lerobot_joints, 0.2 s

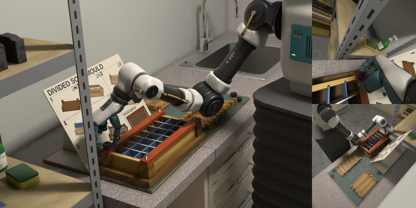R joints 22 23 100 8 -88 25, 522 -394 112, -1 0 -100, 91 -42 -1, 33, tips 15 22 125, 24 71 126, 6 69 126, -10 41 62, -21 40 56. Torso joints 451. Base. Camera 1320 733 815, -61 -69 -39, -73 68 -6
{"j1.pos": 22.0, "j2.pos": 22.8, "j3.pos": 99.7, "j4.pos": 7.5, "j5.pos": -88.1, "j6.pos": 24.6, "grip.pos": 34, "thumb_x.pos": 15.0, "thumb_y.pos": 21.9, "thumb_z.pos": 124.6, "index_x.pos": 24.1, "index_y.pos": 70.7, "index_z.pos": 125.8, "middle_x.pos": 6.3, "middle_y.pos": 69.1, "middle_z.pos": 125.5, "ring_x.pos": -9.6, "ring_y.pos": 40.8, "ring_z.pos": 62.3, "little_x.pos": -21.5, "little_y.pos": 40.2, "little_z.pos": 56.0, "t1.pos": 451.1, "forward.pos": 0.0, "left.pos": 0.0, "turn_left.pos": 0.0}

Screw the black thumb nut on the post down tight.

{"j1.pos": 20.3, "j2.pos": 33.4, "j3.pos": 100.0, "j4.pos": 34.3, "j5.pos": -81.6, "j6.pos": 2.2, "grip.pos": 33, "thumb_x.pos": 15.4, "thumb_y.pos": 23.2, "thumb_z.pos": 124.5, "index_x.pos": 24.1, "index_y.pos": 69.7, "index_z.pos": 125.8, "middle_x.pos": 6.3, "middle_y.pos": 70.6, "middle_z.pos": 125.5, "ring_x.pos": -9.6, "ring_y.pos": 40.8, "ring_z.pos": 64.3, "little_x.pos": -21.4, "little_y.pos": 38.4, "little_z.pos": 58.2, "t1.pos": 451.1, "forward.pos": 0.0, "left.pos": 0.0, "turn_left.pos": 0.0}
